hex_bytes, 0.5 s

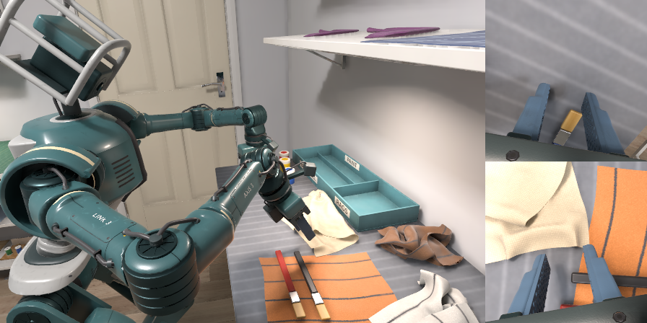R 111 435 603, 46 88 12, 38 -7 -92, 36. L 19 450 924, 0 100 0, -93 0 -36, 35. Base. Camera 498, -3 39 92, 100 7 0

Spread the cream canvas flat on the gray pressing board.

8B47FB8F28878028DDA6BD598217F67F680F5B7A74800800800
